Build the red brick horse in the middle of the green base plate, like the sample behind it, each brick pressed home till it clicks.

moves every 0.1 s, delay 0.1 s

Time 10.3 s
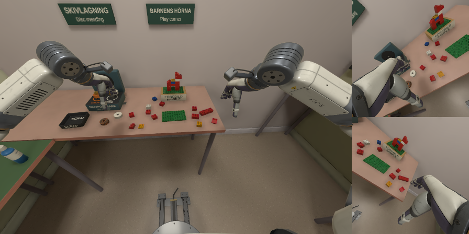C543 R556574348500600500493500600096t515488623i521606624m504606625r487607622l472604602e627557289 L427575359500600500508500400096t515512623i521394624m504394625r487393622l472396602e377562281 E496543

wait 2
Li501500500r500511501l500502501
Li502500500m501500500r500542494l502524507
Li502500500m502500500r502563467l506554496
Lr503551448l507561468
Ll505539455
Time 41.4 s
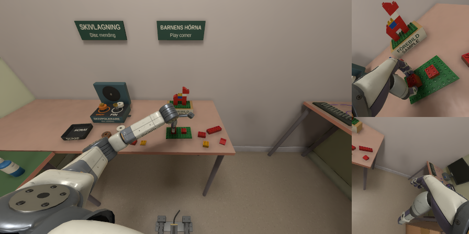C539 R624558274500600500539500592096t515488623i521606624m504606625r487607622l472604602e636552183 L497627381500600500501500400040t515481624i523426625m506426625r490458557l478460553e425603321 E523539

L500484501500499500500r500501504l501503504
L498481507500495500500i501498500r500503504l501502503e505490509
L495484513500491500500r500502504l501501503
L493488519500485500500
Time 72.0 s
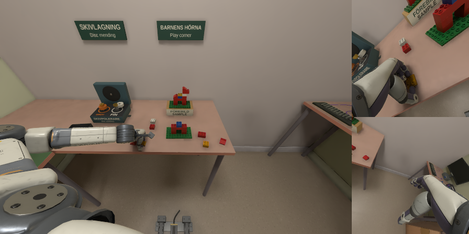C539 R624558274500600500539500592096t515488623i521606624m504606625r487607622l472604602e636552183 L453639361500600500499500400019t516481607i518438608m506457574r490460566l479461560e380566301 E523539

Lt501493498i501504497l501500497
Lt500495498m500500497r500500497l501500497
Lm500500497r500500497l501500497
Lm500500497r500500497
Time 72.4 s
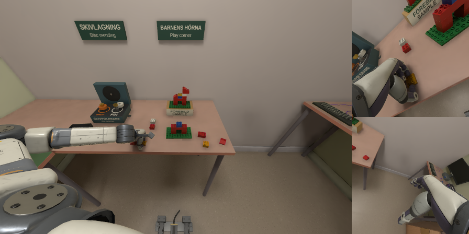C539 R624558274500600500539500592096t515488623i521606624m504606625r487607622l472604602e636552183 L453639361500600500499500400016t517477607i518435608m506457571r490460563l479461557e380566301 E523539

Lt499497498m500500497r500500497l500500498
Lm500500497r500500497l500500498
hold
Li501507497m500500497r500499497l500499498
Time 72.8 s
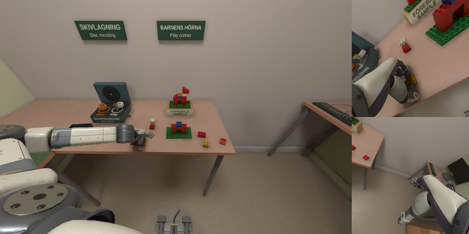C539 R624558274500600500539500592096t515488623i521606624m504606625r487607622l472604602e636552183 L453639361500600500499500400016t517477607i518435608m506457566r490460559l479461553e380566301 E523539

L500500500
L500496500
L501491501t498497498m500499498r499499499l500499499
L505483503
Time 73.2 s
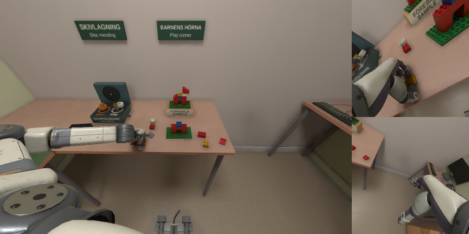C539 R624557274500600500539500592096t515488623i521606624m504606625r487607622l472604602e636552183 L453637361500600500499500400017t517477607i518435608m506456564r490459557l478459552e380565301 E523539

L511478505
L522476509499500499500m500499499r500499499l500499499
L533476513e518510524
L543476518498499498500
